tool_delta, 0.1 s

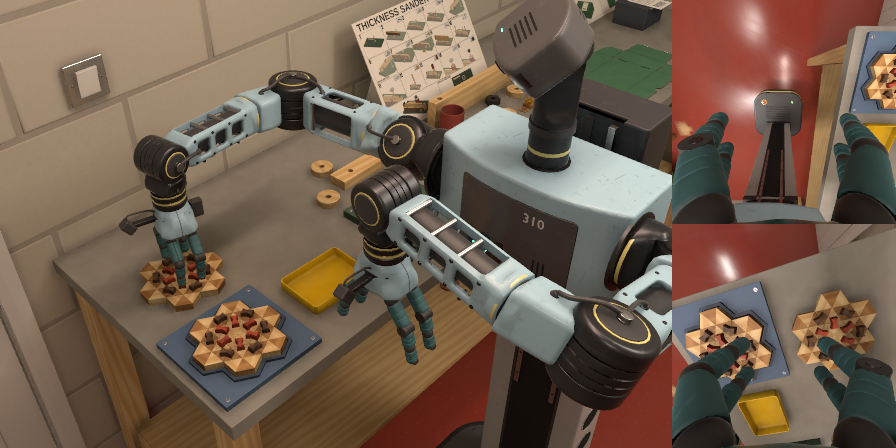R -304 865 1011, 0 100 0, -49 0 87, 70, tips 19 -43 131, 19 43 131, -19 42 131, -19 -42 131. L 46 756 738, 0 100 0, -70 0 71, 112, tips 19 66 131, 19 -66 131, -19 -66 131, -19 66 131. Base. Camera 1001, -2 61 79, 100 3 0

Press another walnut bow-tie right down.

done
